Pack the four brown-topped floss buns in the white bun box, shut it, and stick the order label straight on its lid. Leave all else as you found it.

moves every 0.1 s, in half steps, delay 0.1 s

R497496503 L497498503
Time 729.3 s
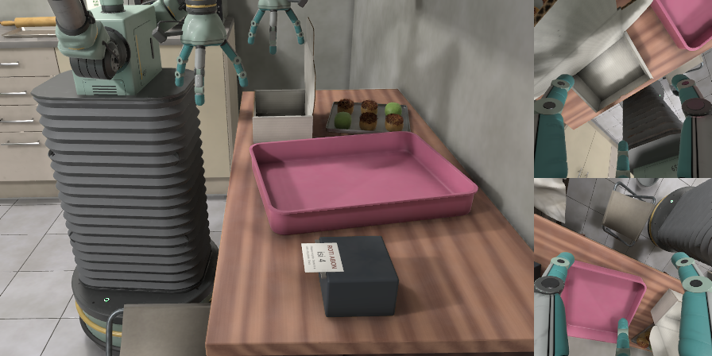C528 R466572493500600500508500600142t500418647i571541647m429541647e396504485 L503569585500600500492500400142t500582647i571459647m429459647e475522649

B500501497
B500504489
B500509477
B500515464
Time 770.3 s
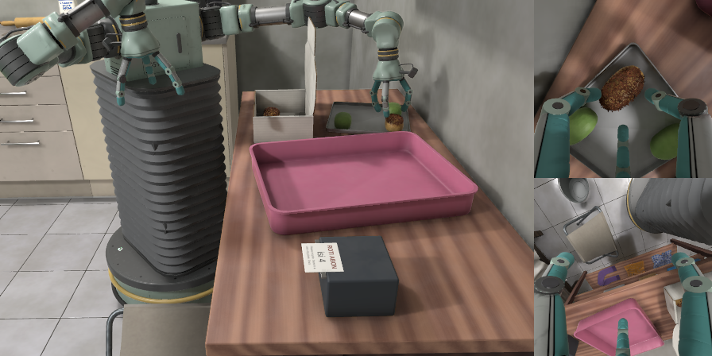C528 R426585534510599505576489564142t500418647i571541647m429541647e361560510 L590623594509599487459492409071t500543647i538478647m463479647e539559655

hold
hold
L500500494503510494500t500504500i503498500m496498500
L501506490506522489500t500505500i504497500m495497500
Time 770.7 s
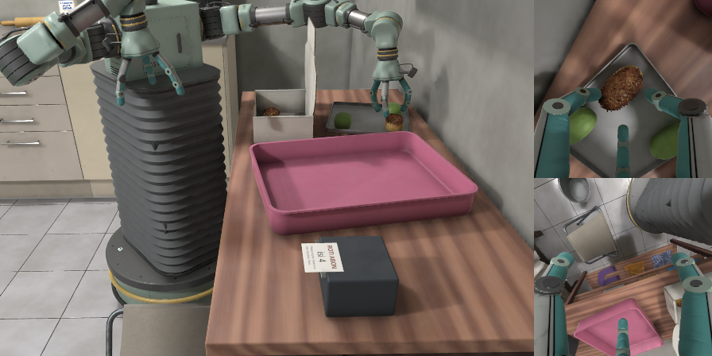C528 R426585534510599505576489564142t500418647i571541647m429541647e361560510 L590622593509599487459492409071t500543647i538478647m463479647e539558655

L504516487507534484500
L504524490509536483500
L504534496507530487500
L501540501506520492500
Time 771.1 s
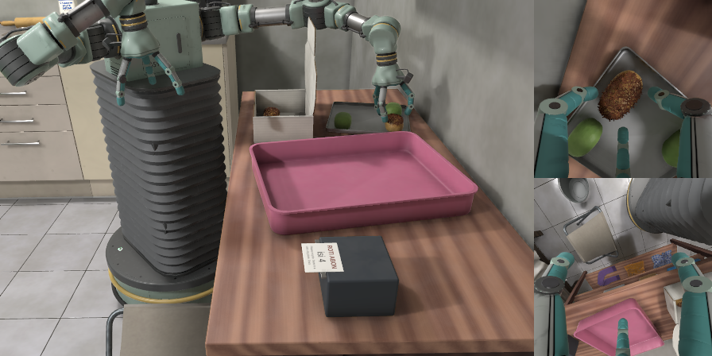C528 R426585534510599505576489564142t500418647i571541647m429541647e361560510 L591626591516598489442501418080t500548647i541476647m458476647e539559654

L499530504503510497500
L496514504
hold
hold
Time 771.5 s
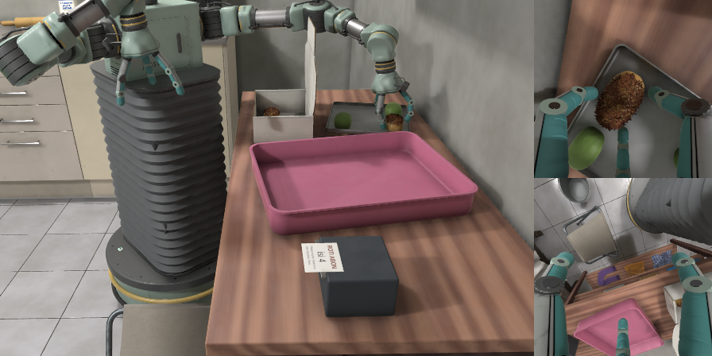C528 R425585534510599505576489564142t500418647i571541647m429541647e361560510 L591630591517598490437504422080t500548647i541476647m458476646e539562653

hold
Lt500496500i496502500m503502500
Lt500488500i490506500m510506500
L499500501t500488500i490506500m510506500
Lt500488500i490506500m510506500
Lt500495500i496503500m504503500
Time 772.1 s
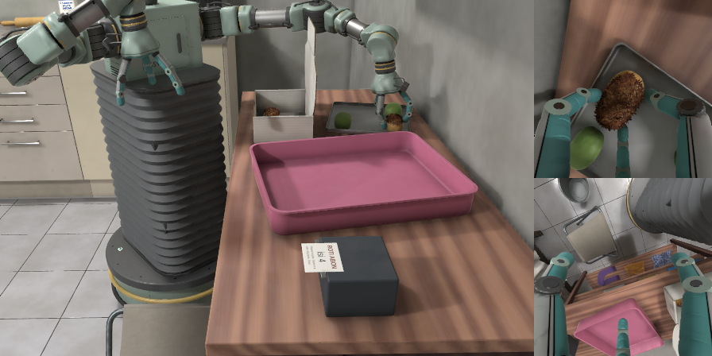C528 R426585534510599505576489564142t500418647i571541647m429541647e361560510 L591631592517598491437504422064t500539647i535480647m465480646e539562653

Lt500495500i495503500m504503500
Lt500498500i498501500m501501500
Li498502499
Lt500498499i498502499m502501500
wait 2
L496468504
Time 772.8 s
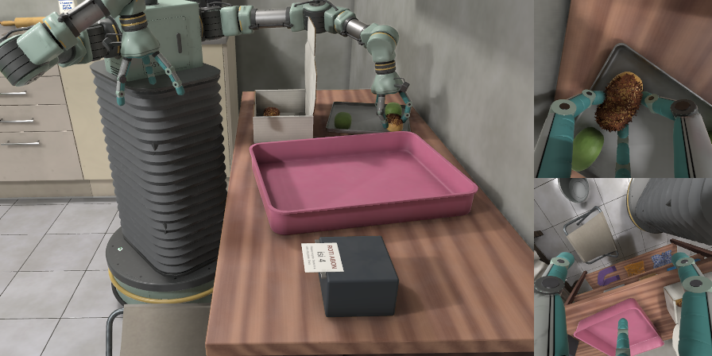C528 R426585534510599505576489564142t500418647i571541647m429541647e361560510 L591631591517598490437503422052t500533646i530483646m470483647e539562653

L491440511497500500500
L477420540494500506500
L457426573491498511500
L442442600491496517500
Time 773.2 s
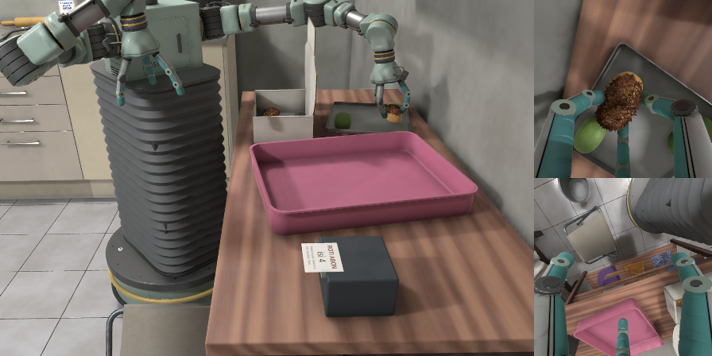C528 R426585534510599505576489564142t500418647i571541647m429541647e361560510 L589622595516598488437501422051t500533646i530483646m471483647e539558657

L432458613490496518500
L427470617490496518500
L426478619490496518500
L423480619491496517500
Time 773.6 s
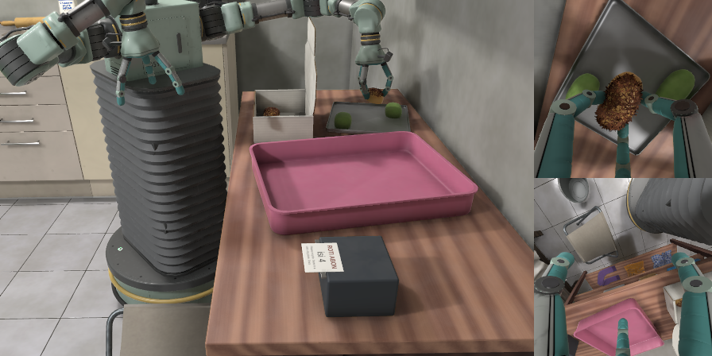C528 R426585534510599505576489564142t500418647i571541647m429541647e361560510 L578615614506598483439490421051t500532646i530483646m471483647e539555682

L422480617491496517500
L420480619491496517500
L420480616494496517500
L419480614494496517500
